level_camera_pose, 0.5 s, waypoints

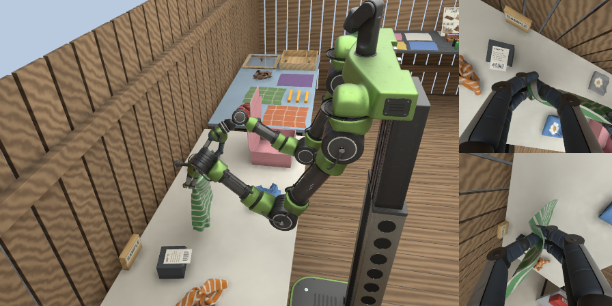R -157 969 1398, -39 91 -16, 88 42 22, 0, tips 0 -2 141, 12 6 144, -12 6 145. L -235 920 1141, -41 90 18, -5 -21 98, 0, tips 0 0 143, 12 -4 147, -12 -3 147. Base. Camera 1299, -4 56 82, 100 7 0
R461742600461591484588542522000t500500500i500500500m500500500 L441730535459590518495479598000t500500500i500500500m500500500 B500500500

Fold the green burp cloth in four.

R453737603464593509590532528000t500514493i500486493m500484492 L436737536461591510477480595000t500479486i500521488m500520488
